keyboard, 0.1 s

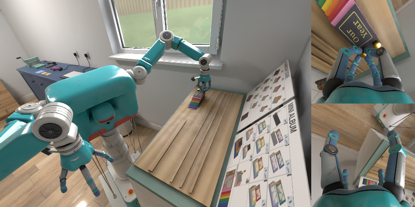R -258 403 254, -1 100 0, 80 1 60, 126, tips 0 -73 123, 72 0 123, 0 72 123, -72 0 123. L 276 542 919, 0 100 0, -89 0 45, 11, tips 0 12 122, 12 0 122, 0 -12 122, -12 0 122. Base. Camera 611, -7 56 83, 99 13 0

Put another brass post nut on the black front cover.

L> e12 x11
